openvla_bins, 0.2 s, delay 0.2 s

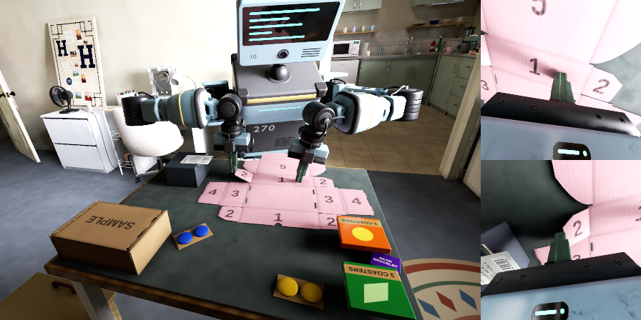R -22 29 806, 5 90 42, 98 4 -20, 0. L 190 58 772, -14 88 46, 97 22 -11, 0. Base. Camera 419, -6 -90 -43

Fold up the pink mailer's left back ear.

140 124 124 126 132 124 0 128 128 128 128 128 128 0 128 128 128
